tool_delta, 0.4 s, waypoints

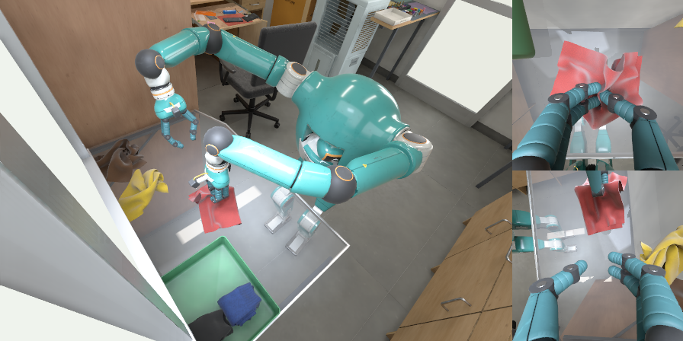R -157 575 562, 33 92 -23, -79 14 -59, 30, tips 0 -24 146, 12 23 147, -12 23 147. L -48 661 414, -4 100 -2, -59 0 81, 0, tips 0 11 144, 12 -3 146, -12 -2 146. Base. Camera 1574, 9 78 62, 99 -12 0

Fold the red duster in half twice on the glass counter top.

R500499500499499500501t500500500i500500500m500500500 L498499498500500500500t500480489i500516492m500515492 B500500500
